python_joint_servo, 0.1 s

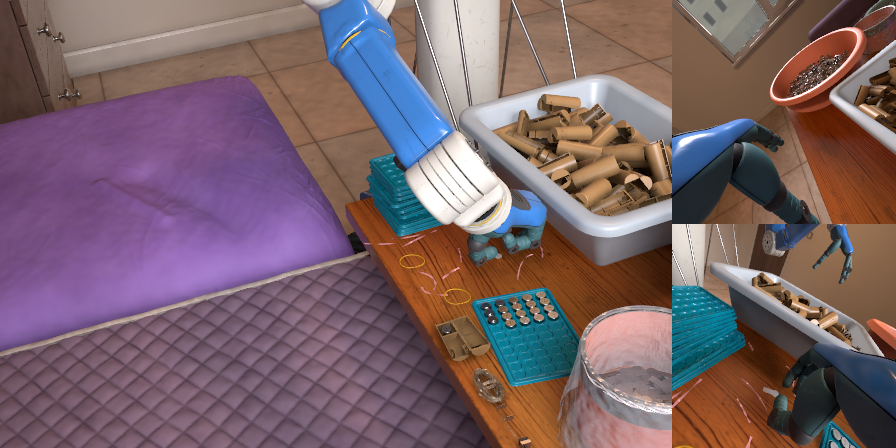R joints 28 42 -21 50 88 -91 -93, 482 -367 4, -26 3 -96, 7 100 2, 5, tips 17 32 106, 18 62 108, 6 43 74. L joints 12 6 -27 125 -8 -100 29, 477 68 177, 0 0 -100, -100 0 0, 96, tips 15 12 123, 21 -106 124, 4 -106 125. Torso joints 491. Camera 1100 -871 608, -75 35 -56, 48 87 -10
right.servo_j([0.481, 0.742, -0.369, 0.867, 1.534, -1.592, -1.618])
right.gripper.move(0.005)
right.move_thumb(0.017, 0.032, 0.106)
right.move_index(0.018, 0.062, 0.108)
right.move_middle(0.006, 0.043, 0.074)
left.servo_j([0.211, 0.110, -0.474, 2.179, -0.139, -1.749, 0.504])
left.gripper.move(0.096)
left.move_thumb(0.015, 0.012, 0.123)
left.move_index(0.021, -0.106, 0.124)
left.move_middle(0.004, -0.106, 0.125)
torso.move(0.491)

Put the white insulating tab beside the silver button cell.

right.servo_j([0.490, 0.741, -0.376, 0.860, 1.531, -1.605, -1.637])
right.gripper.move(0.006)
right.move_index(0.017, 0.062, 0.108)
